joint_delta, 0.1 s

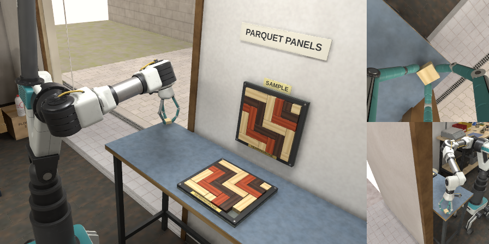R joints 107 -2 -112 73 102 -69 50, 672 141 29, 10 2 -99, 92 38 10, 36, tips 0 -25 199, 20 12 199, -21 13 199. Torso joints 266. Base. Camera -162 -1114 797, 53 71 -46, 81 -58 5

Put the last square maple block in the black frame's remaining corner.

R534546507566512497472485t500505499i496498499m506495498 B500500500
